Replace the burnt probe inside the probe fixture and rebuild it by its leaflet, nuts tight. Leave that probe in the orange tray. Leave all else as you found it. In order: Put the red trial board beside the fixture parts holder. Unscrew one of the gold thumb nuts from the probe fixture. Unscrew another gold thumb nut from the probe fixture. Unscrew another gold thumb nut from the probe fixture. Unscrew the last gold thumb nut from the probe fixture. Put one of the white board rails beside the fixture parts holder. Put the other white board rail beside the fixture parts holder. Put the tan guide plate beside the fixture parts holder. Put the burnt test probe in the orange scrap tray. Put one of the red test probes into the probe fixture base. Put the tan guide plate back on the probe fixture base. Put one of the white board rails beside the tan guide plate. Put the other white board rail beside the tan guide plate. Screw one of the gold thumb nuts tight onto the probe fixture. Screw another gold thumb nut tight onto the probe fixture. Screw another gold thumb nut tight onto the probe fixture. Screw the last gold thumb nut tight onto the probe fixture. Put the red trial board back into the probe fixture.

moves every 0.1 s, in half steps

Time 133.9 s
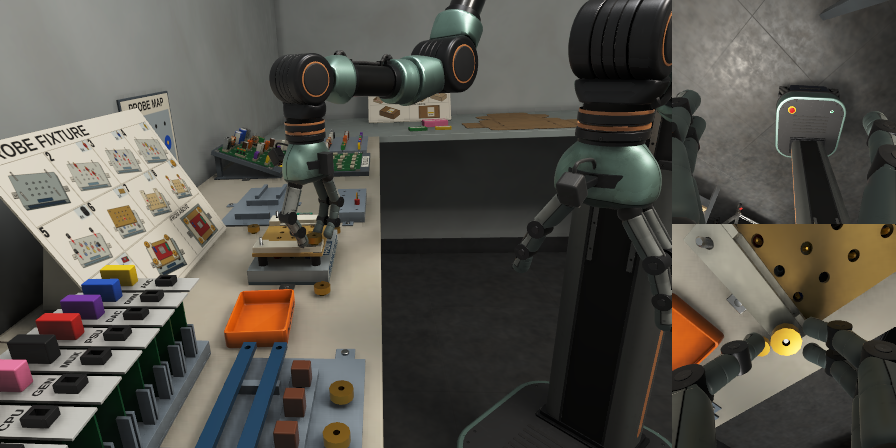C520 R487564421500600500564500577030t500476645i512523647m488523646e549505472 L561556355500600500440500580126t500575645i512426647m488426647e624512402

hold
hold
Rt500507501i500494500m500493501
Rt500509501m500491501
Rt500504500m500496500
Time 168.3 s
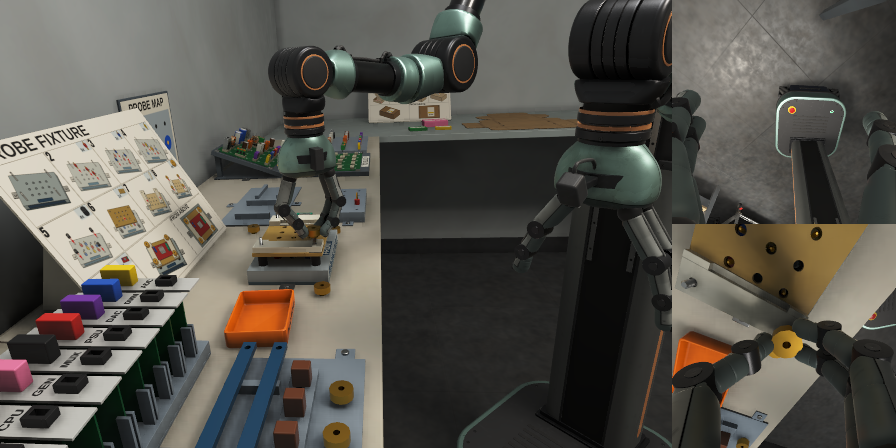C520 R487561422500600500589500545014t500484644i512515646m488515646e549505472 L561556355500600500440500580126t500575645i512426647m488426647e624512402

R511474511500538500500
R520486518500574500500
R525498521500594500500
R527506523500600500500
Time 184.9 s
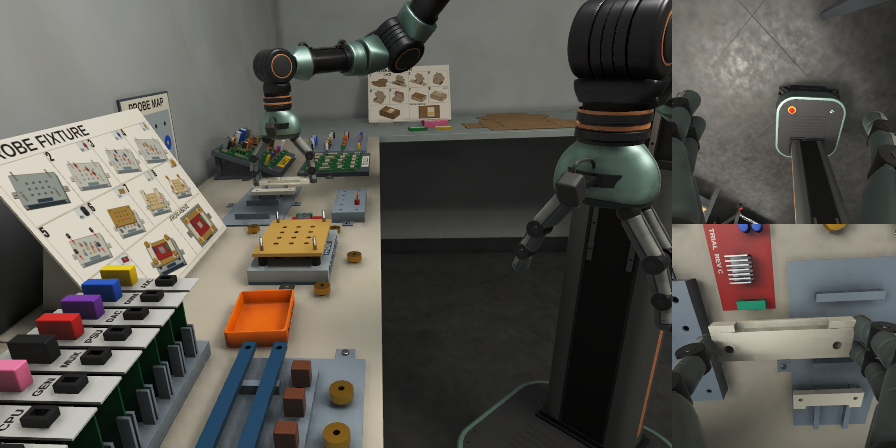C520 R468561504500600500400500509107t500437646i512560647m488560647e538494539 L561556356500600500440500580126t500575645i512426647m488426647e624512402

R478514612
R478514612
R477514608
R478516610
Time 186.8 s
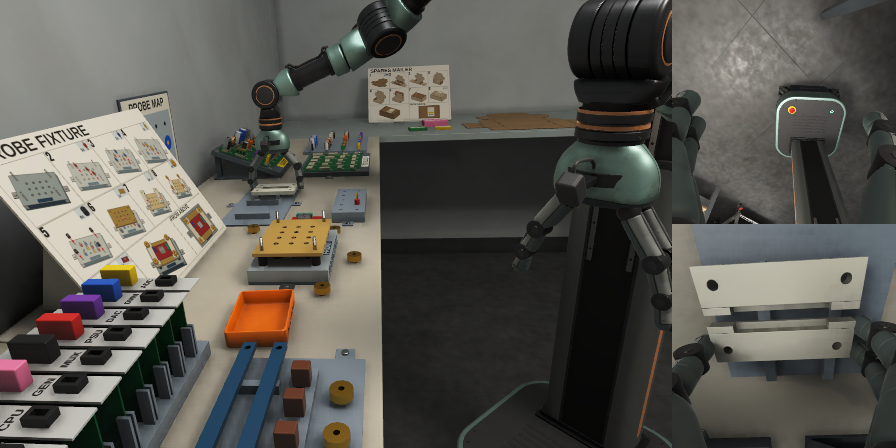C520 R457578551500600500400500509109t500435646i512561647m488561647e529485540 L561556356500600500440500580126t500575645i512426647m488426647e624512402

Rt500497500i500504500m500504500
R504496499t500497500i500504500m500504500
R502480500t500494500i500507500m500508500
R503462496i500506500
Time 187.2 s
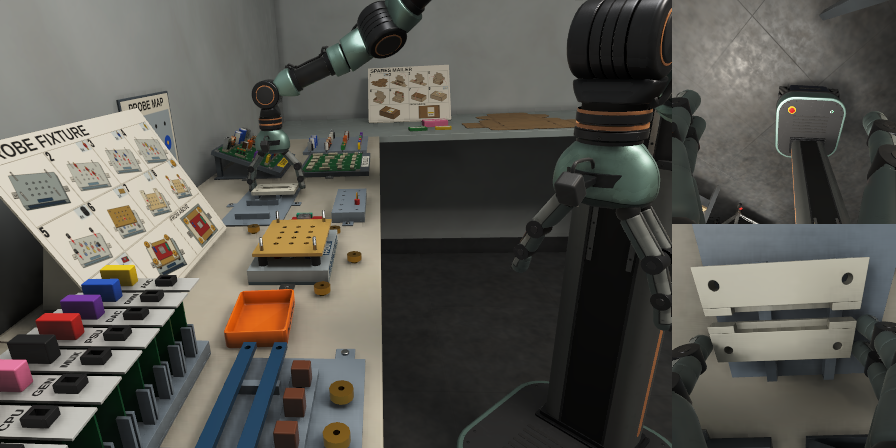C520 R457578551500600500400500509116t500432645i512565647m488565647e529485541 L561556356500600500440500580126t500575645i512426647m488426647e624512402

R507446473
R513442446i500502500
R522456417
R525474396
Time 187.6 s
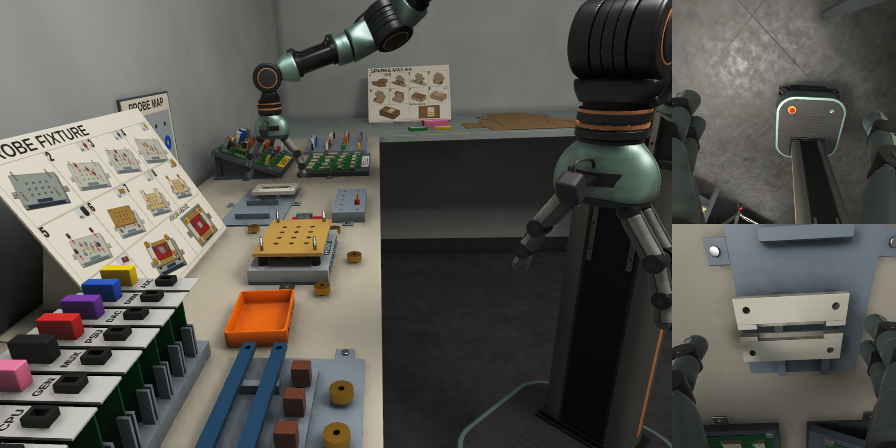C520 R458567543500600500400500509126t500427645i512571647m488571647e534483549 L561556356500600500440500580126t500575645i512426647m488426647e624512402

R524484386
R522486386
R524488386
R524486384
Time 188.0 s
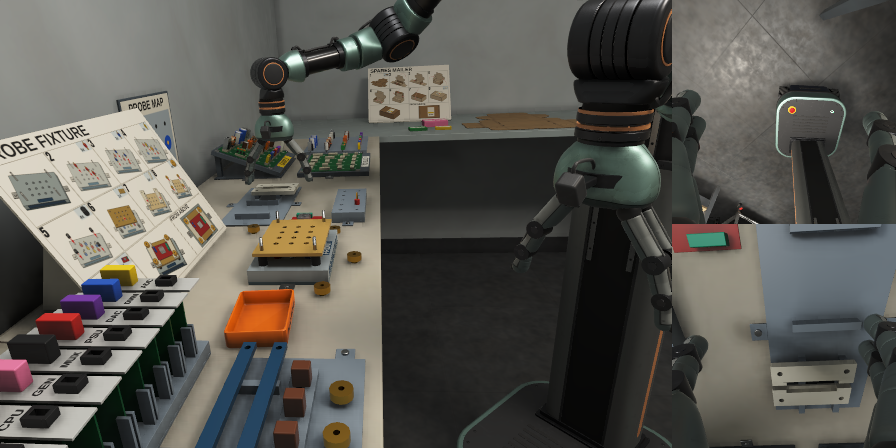C520 R463564519500600500400500509126t500427645i512571647m488571647e537489544 L561556356500600500440500580126t500575645i512426647m488426647e624512402

R524486386
R524486386
R524486386
R524486386
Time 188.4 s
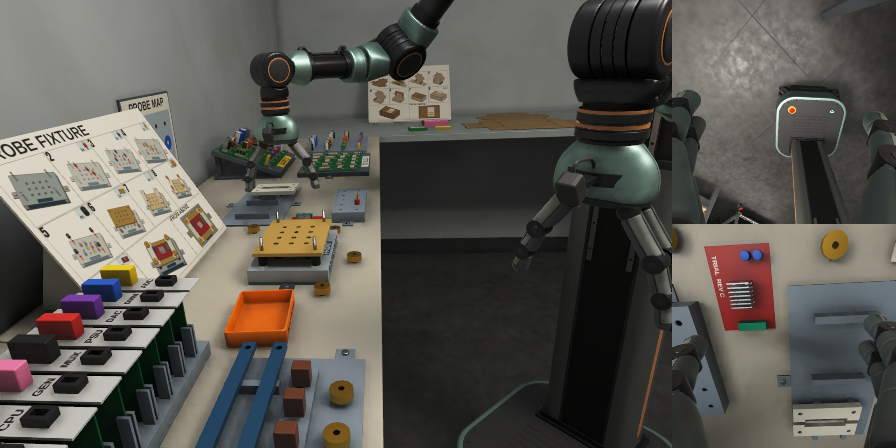C520 R468562495500600500400500509126t500427645i512571647m488571647e538499530 L561556356500600500440500580126t500575645i512426647m488426647e624512402

R526488384
R524488388
R524486388
R524486388
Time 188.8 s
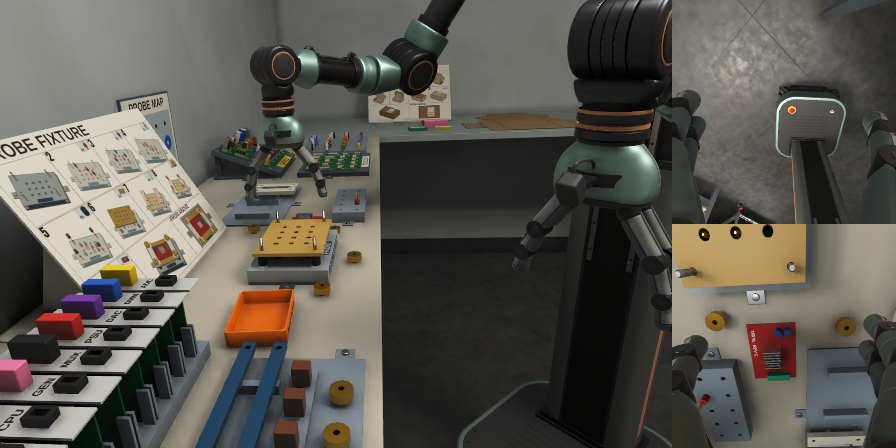C520 R472560470500600500400500509126t500427645i512571647m488571647e540506510 L561556356500600500440500580126t500575645i512426647m488426647e624512402

R526488386
R523494392
R519514409
R516532433
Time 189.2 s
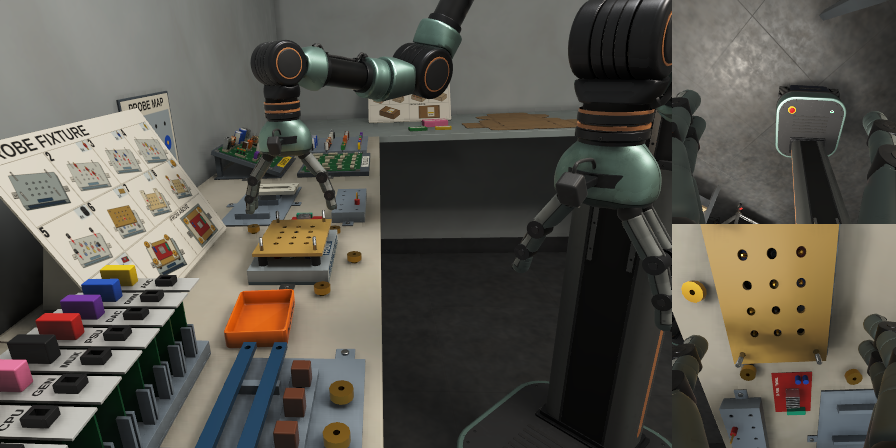C520 R477560444500600500400500509126t500427645i512571647m488571647e543507489 L561556355500600500440500580126t500575645i512426647m488426647e624512402

R510538466
R505536489
R500534502
R500530502
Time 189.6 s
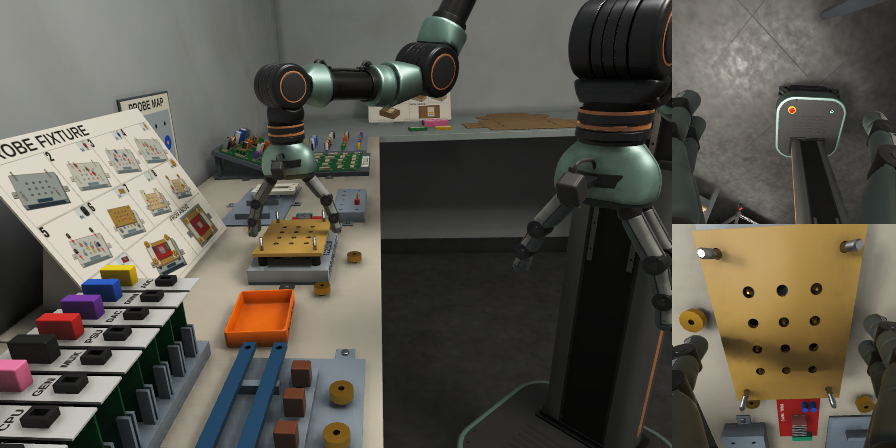C520 R478568439500600500400500509126t500427645i512571647m488571647e544506484 L561556356500600500440500580126t500575645i512426647m488426647e624512402

R502518502
hold
hold
hold
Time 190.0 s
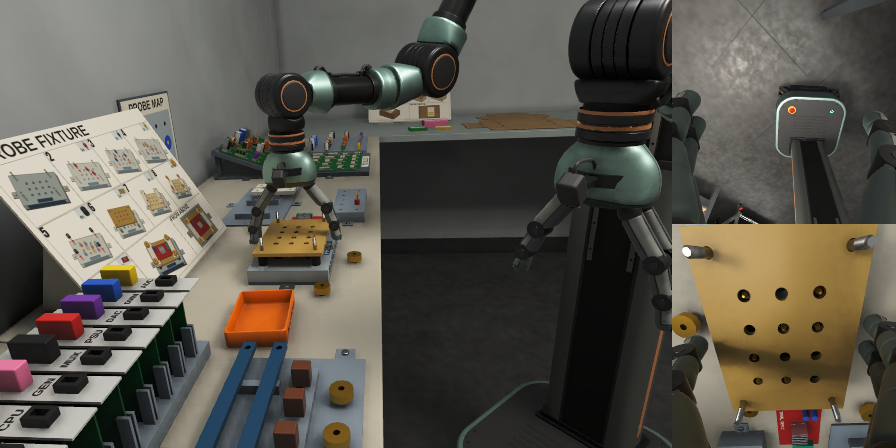C520 R478570439500600500400500509126t500427645i512571647m488571647e544507484 L561556355500600500440500580126t500575645i512426647m488426647e624512402

R502498502500502500500t500505500i500496500m500496500
Rt500506500m500495500
Ri500496500
Rt500503500i500496500m500496500
Rt500503500i500496500m500496500
Ri500496500m500496500
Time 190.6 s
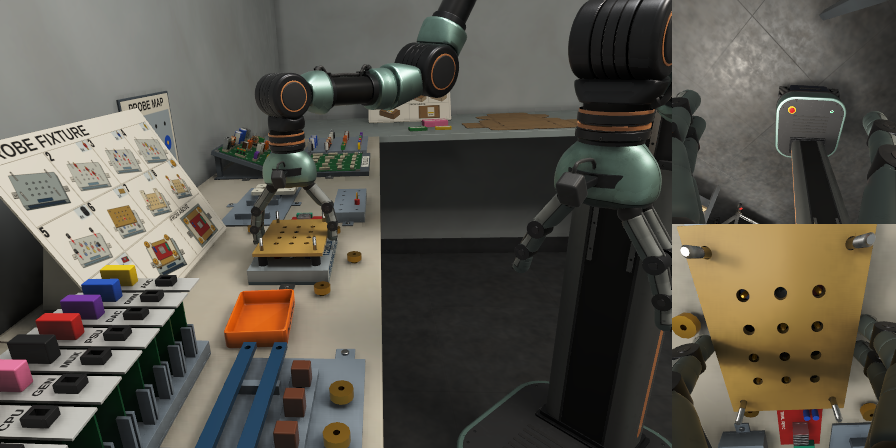C520 R478570439500600500401500510113t500434646i512565647m488564647e544506484 L561556356500600500440500580126t500575645i512426647m488426647e624512402

Rt500503500i500496500m500501500
Rt500499500i500501500m500499500
Rt500508502i500494501m500493501
Rt500518503i500487502m500485502
Rt500525503i500481503m500481503
hold
Rt500524502i500481502m500480502
Rt500524501
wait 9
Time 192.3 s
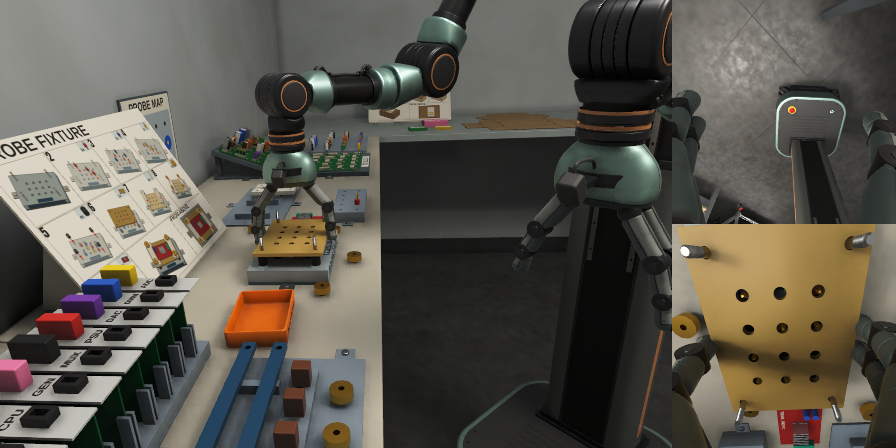C520 R478570439500600500401500510108t500437646i512562647m488562647e544507484 L561556356500600500440500580126t500575645i512426647m488426647e624512402

R502484500
R502470500
R502462502
R502462502
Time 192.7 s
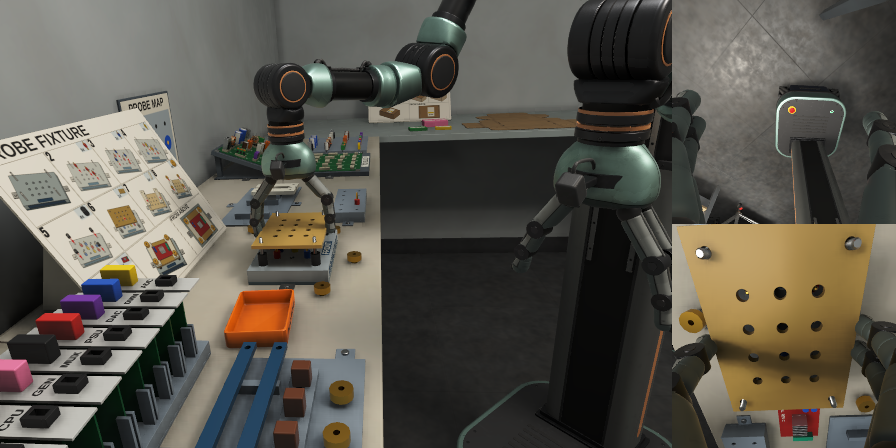C520 R478566439500600500401500510108t500437646i512562647m488562647e544507485 L561556355500600500440500580126t500575645i512426647m488426647e624512402

R502462502
R501462504
R493458525
R484458550
